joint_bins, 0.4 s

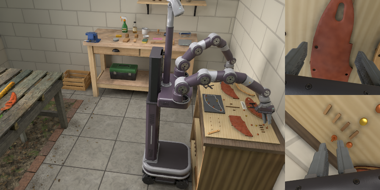R joints -2 60 11 48 -20 46 -36, 676 -223 60, 28 -24 -93, -71 60 -37, 20. L joints 19 39 12 91 0 37 -109, 479 331 55, 0 0 -100, 100 0 0, 94. Torso joints 694. Base. Camera -7 -1654 1097, -12 84 -53, 99 15 1

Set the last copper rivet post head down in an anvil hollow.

129 145 123 114 129 129 127 55 129 135 132 126 128 119 127 255 128 128 128 128
